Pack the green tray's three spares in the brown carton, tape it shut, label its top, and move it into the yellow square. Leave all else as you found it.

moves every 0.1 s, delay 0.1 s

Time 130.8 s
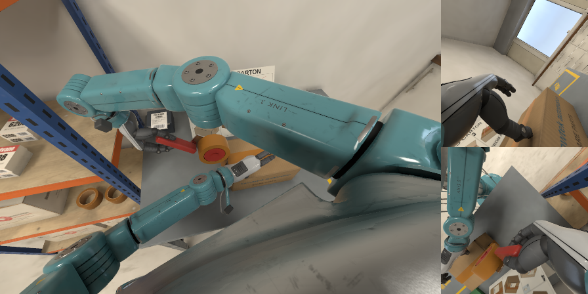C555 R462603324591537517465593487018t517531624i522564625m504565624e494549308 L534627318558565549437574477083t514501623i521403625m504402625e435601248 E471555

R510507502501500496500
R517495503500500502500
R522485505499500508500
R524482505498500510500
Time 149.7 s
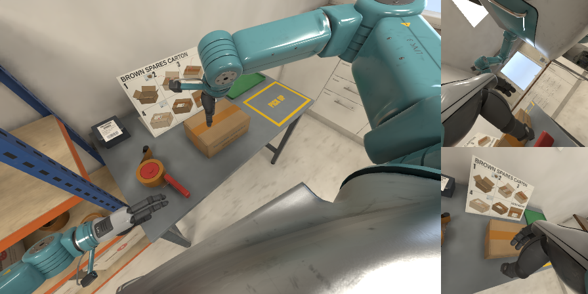C555 R491592341493599485495515599044t515517624i521576625m504576625e568532335 L452625280558565549438574475086t515504624i521403625m504402625e382580195 E471555

B517443500
B518440500
B519438500
B519438500
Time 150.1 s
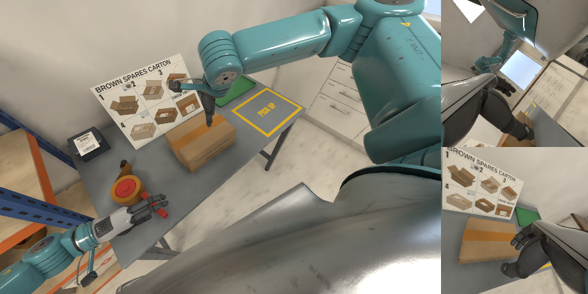C555 R491592341493599485495515599044t515517624i521576625m504576625e568532335 L452625280558565549437574475086t515504624i521403625m504402625e382580195 E471555

B518441500
B517445499
B515451499
B513458500
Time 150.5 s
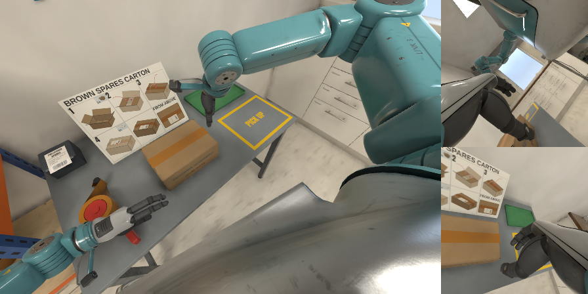C555 R491592341493599485495515599044t515517624i521576625m504576625e567532335 L452625280558565549437574475086t515504624i521403625m504402625e382580195 E471555

B510467500
B507477500
B504487500
hold
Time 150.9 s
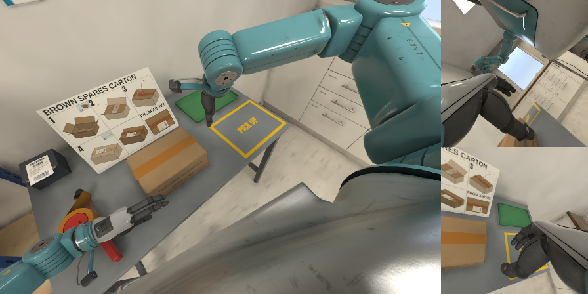C555 R491592341492599485495515599044t515517624i521576625m504576625e567532334 L452625280558565549437574475086t515504624i521403625m504402625e382580195 E471555

hold
hold
hold
hold
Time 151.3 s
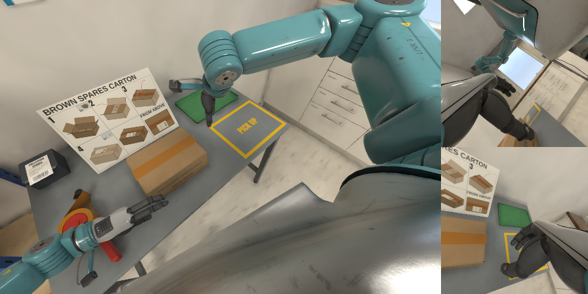C555 R491592341493599485495515599044t515517624i521576625m504576625e568532335 L452625280558565549437574475086t515504624i521403625m504402625e382580195 E471555

hold
hold
E501500
E515498
E542493
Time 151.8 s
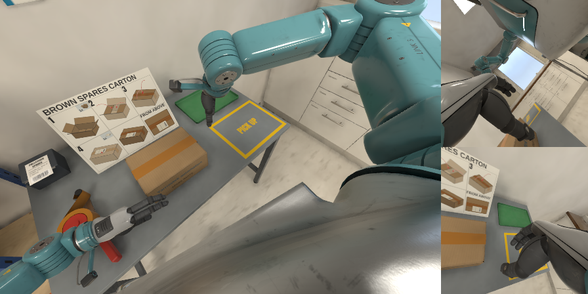C555 R492592341492599485496515599044t515517624i521576625m504576625e569533334 L453625280559565548437574476086t515504624i521403625m504402625e382580197 E472555

E576487
E607481
E625478
E629477
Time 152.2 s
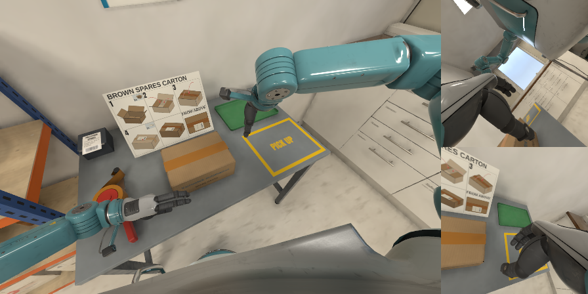C550 R543594331486599490542515589044t515517624i521576625m504576625e608534290 L480627296574565516433574508086t515504624i521403625m504402625e379582254 E499550

E617479
E590484
E555491
hold
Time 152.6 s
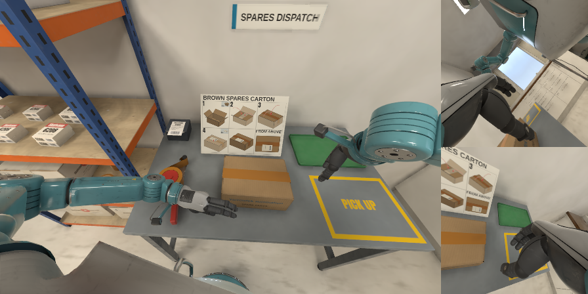C546 R576595309484599495571515569044t515517624i521576625m504576625e622535247 L504628298575565489440574531086t515504624i521403625m504402625e395583294 E520546

hold
hold
hold
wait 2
L490483505499492500500t500497500i500503500m501503500
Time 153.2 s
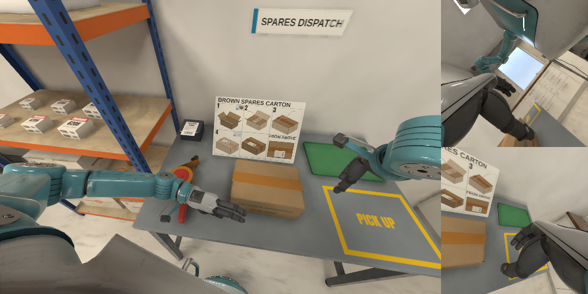C546 R578595306484599496573515566044t515517624i521576625m504576625e622535243 L507628297574565486441574533086t515504624i521403625m504402625e397583298 E522546

L480466511499485499500t500491500i500509500m501508500
L476462513499482499500t500488500i500513500m500512500
L477466515498482499500t500488500i500512500m500512500
L478472520498482499500t500488500i500512500m500512500
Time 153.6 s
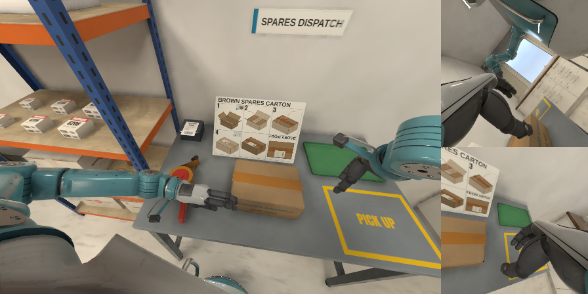C546 R578595306483599496573515566044t515517624i521576625m504576625e623535243 L499615303576565501436575519066t515494624i521414625m504412625e384572290 E522546

L478479524499482498500t500489500i500512500m500512500
L481487524499485498500t500490500i500511500m500512500
L485494522499488499500t500491500i500505500m500505500
L488496522499489499500t500498500i500504500m500505500
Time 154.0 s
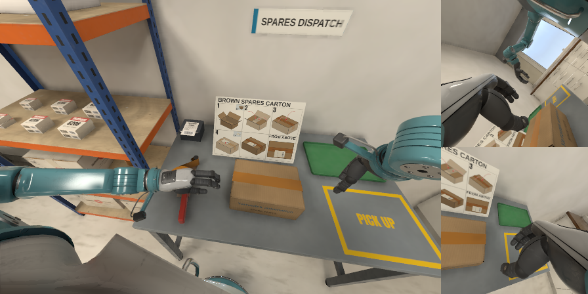C546 R578595306483599496573515566044t515517624i521576625m504576625e622535243 L490607313575564517435576502038t515481624i521428625m504427625e378564285 E522546

L488497523499489499500t500497500i500502500
L483498530499486499500t500498499i500503499m500502499
L479500538499482499500t501488498i500508499m500504499
L478501542499481499500t500498500i500501500m500501500
